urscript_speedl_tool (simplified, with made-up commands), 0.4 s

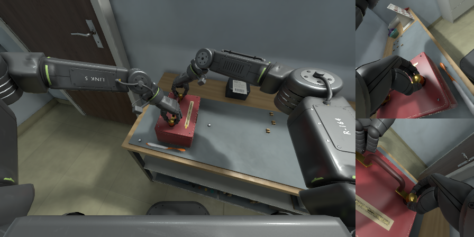R 13 410 462, 2 100 0, -98 2 21, 15, tips 12 26 104, 19 54 105, 4 53 103, -8 34 53, -18 33 48. L -26 411 307, -1 100 1, -100 -1 6, 15, tips 11 -27 104, 20 -56 105, 5 -53 104, -8 -34 52, -18 -33 47. Base. Head 0 52. Camera 1308, 0 79 61, 100 0 0

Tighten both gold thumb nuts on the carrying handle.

right: speedl(in_tool([0.000, 0.000, -0.002, -0.01, 0.02, 1.09]), a=5)
right: rq_move(250)
right: set_thumb([-0.016, -0.102, 0.063])
right: set_index([0.008, 0.049, 0.023])
right: set_middle([-0.001, 0.045, 0.023])
right: set_ring([0.000, 0.000, 0.002])
right: set_little([-0.001, -0.001, 0.001])
left: speedl(in_tool([-0.001, -0.002, -0.002, 0.00, 0.00, 1.10]), a=5)
left: rq_move(249)
left: set_thumb([-0.015, 0.073, 0.038])
left: set_index([0.006, -0.041, 0.016])
left: set_middle([0.001, -0.028, 0.016])
left: set_ring([0.000, 0.000, 0.002])
left: set_little([-0.003, 0.000, 0.001])
set_base([0.000, 0.000, 0.000])
set_head([0.00, 0.00])
